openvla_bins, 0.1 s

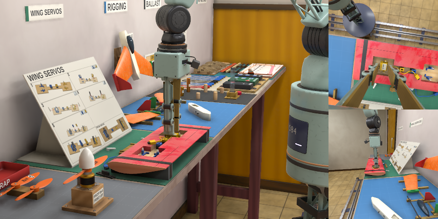R 24 51 1658, -1 97 24, -34 22 -91, 38. Base. Camera 504, 0 -97 -23

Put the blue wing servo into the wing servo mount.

119 124 120 128 128 128 63 128 128 128
